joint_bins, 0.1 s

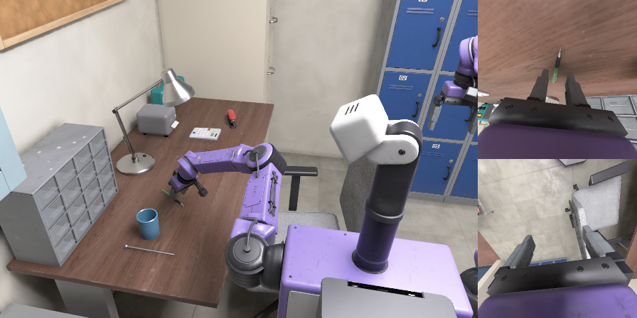R joints 152 20 39 57 93 139 145, 519 -245 1183, 0 0 -100, 0 100 0, 94. L joints 108 -5 -58 82 85 -41 -7, 554 603 785, 28 41 -87, -82 57 1, 35. Torso joints 610. Camera -494 156 1670, 82 16 -55, 20 -98 0

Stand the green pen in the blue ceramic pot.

128 128 128 128 128 128 128 255 128 128 128 129 129 128 127 94 128
